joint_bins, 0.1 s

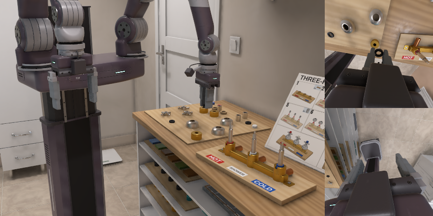R joints 3 7 22 120 0 31 -3, 359 -206 260, 0 0 -100, 0 -100 0, 94. L joints 23 21 36 106 -2 17 54, 352 317 150, -2 1 -100, 96 -26 -2, 24. Torso joints 846. Base. Camera 1156 -570 491, -73 61 -29, 64 77 -1

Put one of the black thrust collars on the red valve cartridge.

128 128 128 128 128 128 128 255 121 136 123 116 132 137 130 0 128 128 128 128
